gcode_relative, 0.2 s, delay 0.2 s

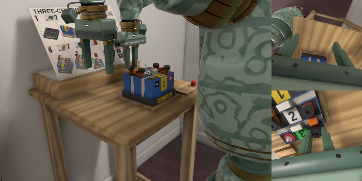R 431 47 131, 0 0 -100, 13 99 0, 23. L 354 255 184, -1 0 -100, 100 0 -1, 80. Base. Camera -107 615 336, 63 -69 -36, -74 -67 -2

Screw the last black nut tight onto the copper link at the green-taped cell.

T1 G91 G1 X0.1 Y0.4 Z-0.1 A-0.1 B0.1 C-22.7 S0.0
